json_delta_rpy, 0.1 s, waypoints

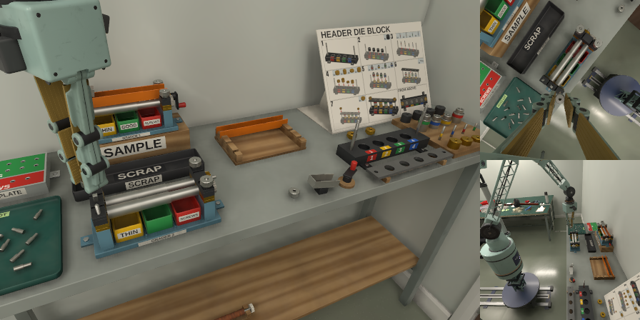R 696 254 175, 0 0 -100, -87 -49 0, 24. Base. Camera 235 219 472, 75 -36 -56, -42 -91 3

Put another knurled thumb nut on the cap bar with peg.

{"arm": {"position": {"x": -0.1, "y": -0.2, "z": 0.3}, "grip": 0.08}, "base": {"forward": -0.1, "left": 0.0, "turn_left": 0.0}}
